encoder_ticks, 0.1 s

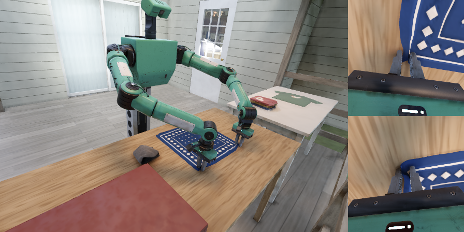R joints 74 19 -96 59 -97 74 -47, 713 -141 813, -3 0 -100, -100 2 3, 17. L joints 76 24 -99 60 -94 72 -54, 717 199 813, -3 1 -100, -100 2 3, 17. Torso joints 682. Base. Camera 1084 -690 1391, -66 61 -44, 65 75 7
2889,2264,961,2719,944,2893,1512,17,2909,2320,923,2726,984,2870,1437,17,682,0,0,2048

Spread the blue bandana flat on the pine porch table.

2886,2266,962,2719,946,2891,1510,9,2906,2322,922,2728,984,2868,1438,8,682,0,0,2048
